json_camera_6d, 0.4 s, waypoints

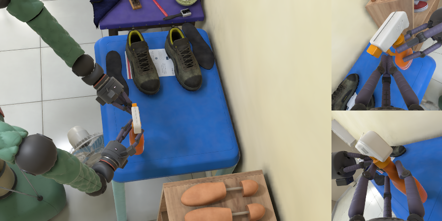R -113 61 1461, 48 -72 50, 86 50 -10, 48. L -107 9 1467, 71 67 23, -53 72 -44, 2. Camera 2207, 6 -48 -87
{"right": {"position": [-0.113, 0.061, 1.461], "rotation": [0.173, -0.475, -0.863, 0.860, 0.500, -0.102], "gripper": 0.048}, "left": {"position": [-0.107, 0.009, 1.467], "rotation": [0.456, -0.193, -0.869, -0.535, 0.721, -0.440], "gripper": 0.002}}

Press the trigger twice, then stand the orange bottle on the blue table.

{"right": {"position": [-0.114, 0.059, 1.462], "rotation": [0.171, -0.475, -0.863, 0.864, 0.494, -0.101], "gripper": 0.036}, "left": {"position": [-0.104, 0.024, 1.459], "rotation": [0.454, -0.194, -0.870, -0.537, 0.720, -0.441], "gripper": 0.000}}
